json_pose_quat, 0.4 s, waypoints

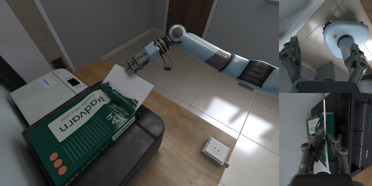R 615 -634 1108, 84 29 -46, -35 -36 -87, 3. L 283 241 759, 0 0 -100, 0 -100 0, 104. Camera 586 -201 1471, -1 -65 -76, -100 6 -4
{"right": {"position": [0.615, -0.634, 1.108], "rotation": [0.389, -0.746, 0.413, -0.347], "gripper": 0.003}, "left": {"position": [0.283, 0.241, 0.759], "rotation": [0.000, 1.000, 0.000, 0.000], "gripper": 0.104}}

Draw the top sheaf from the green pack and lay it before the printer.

{"right": {"position": [0.573, -0.677, 1.173], "rotation": [0.327, -0.774, 0.425, -0.336], "gripper": 0.000}}
